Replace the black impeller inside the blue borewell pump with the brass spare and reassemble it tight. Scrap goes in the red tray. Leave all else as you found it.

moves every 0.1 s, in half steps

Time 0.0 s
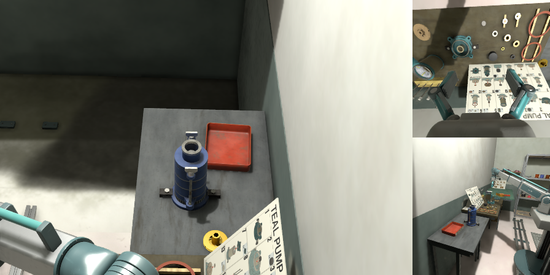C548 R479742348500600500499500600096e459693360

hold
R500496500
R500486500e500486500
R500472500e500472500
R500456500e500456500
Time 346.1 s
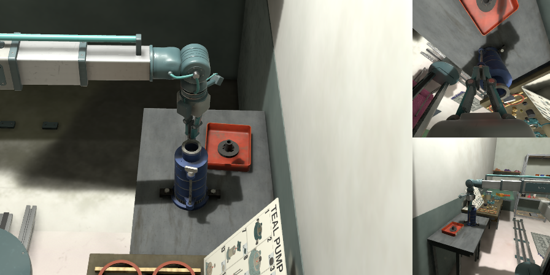C548 R501775508500600500579500439005e476717506

hold
hold
R500500496500506500520
hold
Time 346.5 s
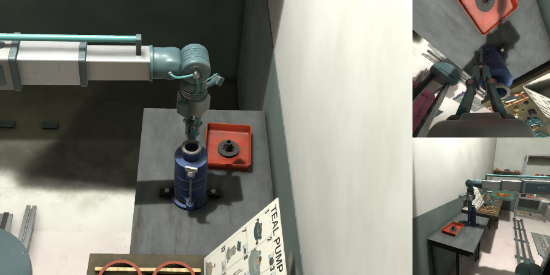C548 R501775508500600500578500437005e476717506

hold
hold
hold
hold
R500498500
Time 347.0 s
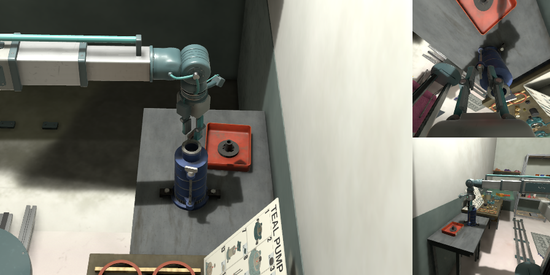C548 R501775507500600500577500436026e476717505

R500490500
R500478500500498500500
R500468493500486500500
R501462484500470500500
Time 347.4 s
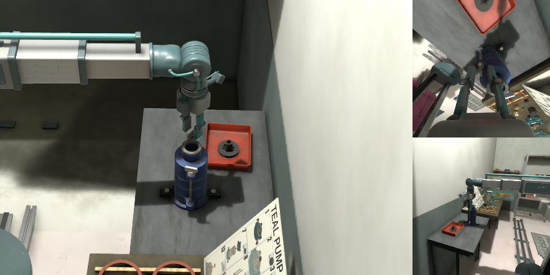C548 R501772507500600500578500438026e476714505

R500462469500444500500
R500460460500422500500
R501460451500404500500
R500462448500396500500
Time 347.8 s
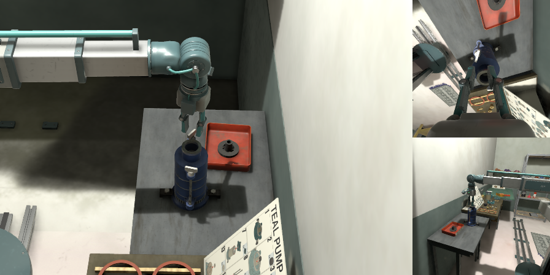C548 R501765502500600500595500468026e476708499

R502470444500392500500
R501482446500390500500
R502498444500390500500
R502510444500390500500
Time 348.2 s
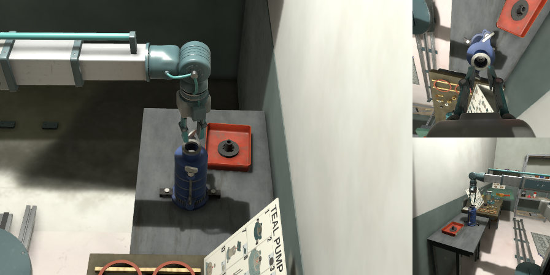C548 R501761491500600500592500540026e476705491

R502524444500392500500
R501532446500394500500
R500534452500404500500
R500530460498418499500
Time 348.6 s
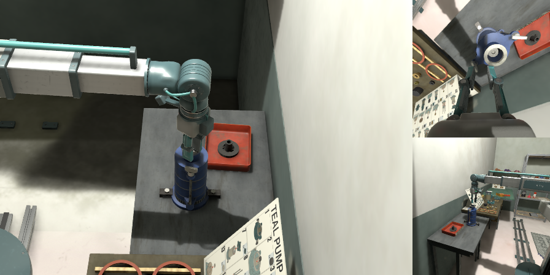C548 R501766481500600501549500587026e476709482

R499524471498442499500
R499520483498464499500
R501514491499482502500
hold
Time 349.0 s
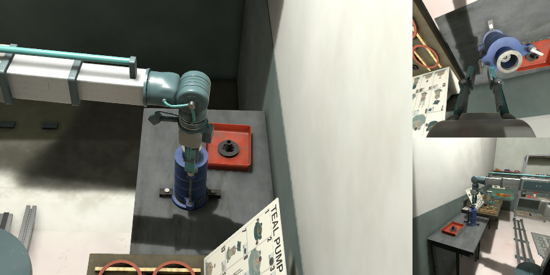C548 R501769477500600500523500597026e476712479

R501502498500498500500
hold
hold
hold
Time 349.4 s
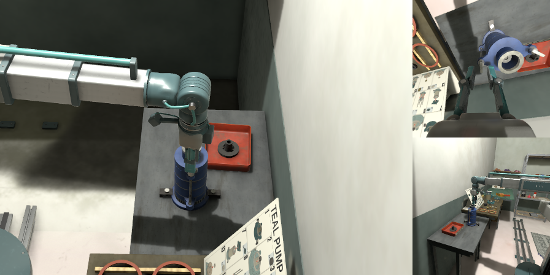C548 R501770477500600500522500598026e476712479

R499510502
R499520502
R499526502
R500526500
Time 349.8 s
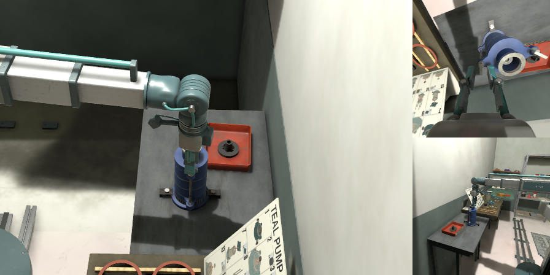C548 R501772477500600500522500597026e476715479

R500518500
hold
R500502500
R500500500500500500474
hold
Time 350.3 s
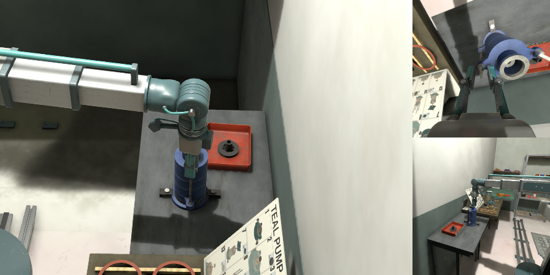C548 R501775477500600500522500597026e476717479

hold
hold
hold
hold
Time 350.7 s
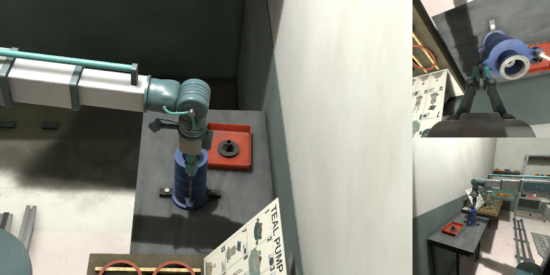C548 R501775477500600500522500597005e476717479

hold
hold
R499500502500504500500
R499500502500522500500
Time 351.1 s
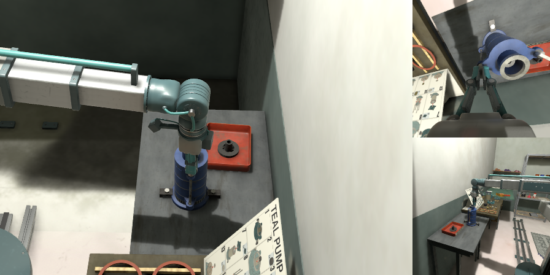C548 R501775477500600500523500597005e476717479

R499500502500546500500
R499500502500574500500
R499500502500590500500
R499500502500590500500
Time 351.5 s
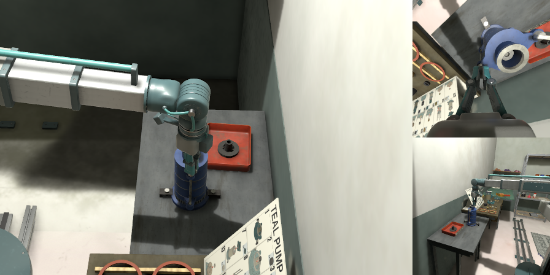C548 R501775477500600500556500583005e476717479

R499500502500578500500
R501500503500550500500
R501500503500526500500
hold
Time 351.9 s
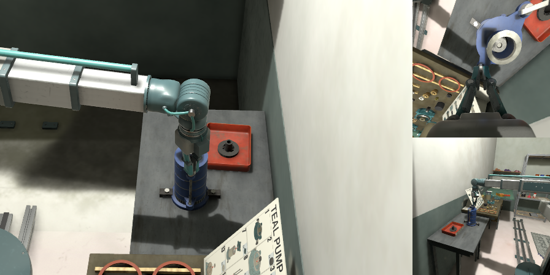C548 R501775477500600500581500559005e476717479

hold
hold
R501500503500520500500
R501500503500538500500
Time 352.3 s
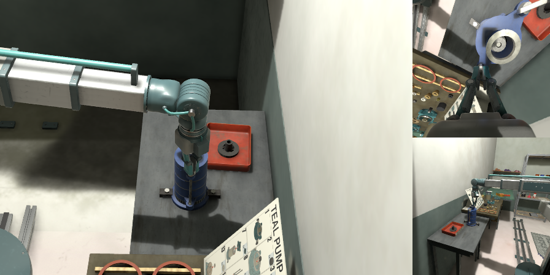C548 R501775477500600500583500556005e476717479

R501500503500558500500
R501500503500570500500
R501500503500570500500
R501500503500560500500
